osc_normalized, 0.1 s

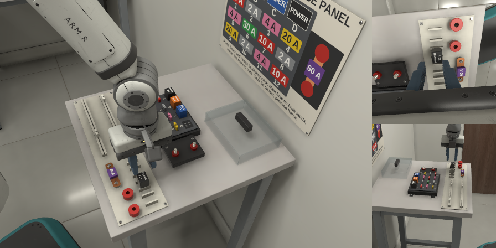R 393 -271 69, 1 0 -100, -95 33 -1, 30. Camera 153 -598 626, 51 46 -73, 70 -71 5

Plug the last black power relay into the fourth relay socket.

[-0.004, 0.001, -0.005, 0.000, 0.000, 0.000, 0.46]
